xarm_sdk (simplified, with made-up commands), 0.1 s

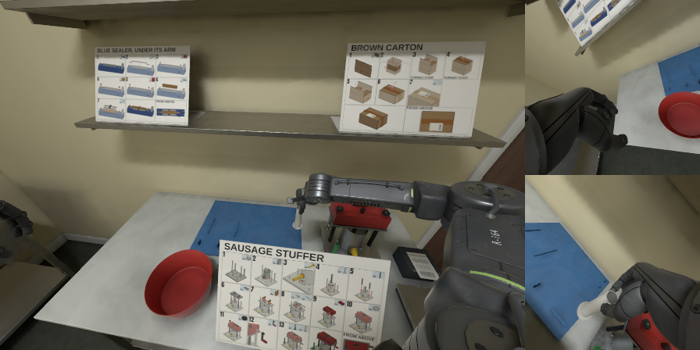R 495 -377 342, 1 0 -100, 93 -37 1, 9, tips 13 25 104, 13 55 105, 5 38 53, -9 36 47, -18 35 43. L 483 263 556, 0 1 -100, -100 0 0, 36, tips 13 -15 104, 20 -64 106, 5 -64 105, -8 -34 55, -18 -33 50. Base. Head -26 35. Camera 120 -49 825, 75 -35 -57, -43 -90 -1
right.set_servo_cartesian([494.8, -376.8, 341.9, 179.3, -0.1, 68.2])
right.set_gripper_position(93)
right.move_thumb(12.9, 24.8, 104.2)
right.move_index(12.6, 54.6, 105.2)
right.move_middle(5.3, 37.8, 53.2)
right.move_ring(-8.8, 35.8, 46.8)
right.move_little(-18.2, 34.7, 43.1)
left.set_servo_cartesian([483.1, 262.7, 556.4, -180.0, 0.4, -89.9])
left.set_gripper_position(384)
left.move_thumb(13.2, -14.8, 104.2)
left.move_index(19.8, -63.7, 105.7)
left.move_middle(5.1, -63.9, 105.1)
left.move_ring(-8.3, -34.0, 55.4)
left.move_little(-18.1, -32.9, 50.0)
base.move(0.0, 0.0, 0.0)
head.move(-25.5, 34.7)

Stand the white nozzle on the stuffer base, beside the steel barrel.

right.set_servo_cartesian([506.5, -365.4, 340.7, 179.6, 0.8, 68.2])
right.set_gripper_position(0)
right.move_thumb(13.9, 39.3, 99.3)
right.move_index(15.2, 40.6, 100.1)
right.move_ring(-8.9, 36.0, 46.4)
right.move_little(-17.8, 34.7, 43.3)
left.set_servo_cartesian([496.9, 276.3, 548.3, -180.6, -0.3, -89.9])
left.set_gripper_position(385)
left.move_thumb(12.9, -14.5, 104.2)
left.move_index(19.7, -63.8, 105.2)
left.move_middle(5.3, -64.1, 105.0)
left.move_ring(-8.4, -33.7, 54.8)
left.move_little(-17.9, -32.9, 50.1)
base.move(-8.5, -13.6, -2.6)
head.move(-25.3, 34.6)
